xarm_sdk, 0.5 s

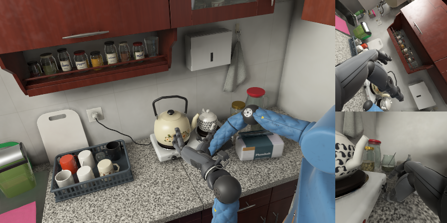R 484 -492 52, 9 -71 -70, -72 -53 45, 30, tips 17 15 123, 26 78 125, 6 44 75, -13 40 67. L 459 -2 470, 27 -95 17, -96 -25 11, 96, tips 17 13 122, 29 -106 123, 6 -107 125, -18 -107 121. Camera 203 601 950, 43 -74 -51, -88 -46 -8
right.set_servo_cartesian([483.6, -491.8, 52.3, 147.5, -33.9, -34.0])
right.set_gripper_position(261)
right.move_thumb(17.0, 14.7, 123.4)
right.move_index(26.4, 77.9, 125.0)
right.move_middle(5.6, 43.6, 74.9)
right.move_ring(-13.1, 40.2, 66.8)
left.set_servo_cartesian([459.0, -2.4, 469.9, 33.6, -78.1, 71.6])
left.set_gripper_position(850)
left.move_thumb(16.9, 12.6, 122.0)
left.move_index(29.1, -106.0, 123.5)
left.move_middle(5.6, -106.9, 124.6)
left.move_ring(-18.0, -107.0, 121.0)

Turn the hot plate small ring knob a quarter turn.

right.set_servo_cartesian([487.0, -502.1, 43.0, 146.7, -33.8, -33.5])
right.move_thumb(16.3, 14.7, 123.6)
right.move_index(26.2, 77.7, 124.8)
right.move_middle(5.6, 44.0, 75.0)
right.move_ring(-13.1, 40.2, 67.1)
left.set_servo_cartesian([458.9, -2.3, 470.0, 32.7, -78.0, 72.5])
